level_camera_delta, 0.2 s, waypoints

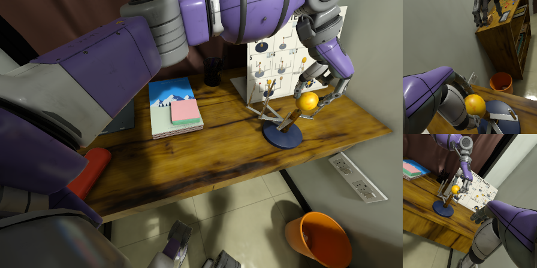R 431 218 2, -2 97 26, -9 -26 96, 96, tips 15 -12 123, 21 106 124, 4 106 125, -13 107 122. L 292 249 296, 0 100 0, -91 0 40, 41, tips 15 -19 124, 24 -75 126, 6 -75 125, -10 -43 56. Base. Head 30 55. Camera 418, 0 82 57, 100 0 0

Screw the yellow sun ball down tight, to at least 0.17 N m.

R500500500 L500501500500547500485t502484497i499509499m500508498r500501501 B500500500
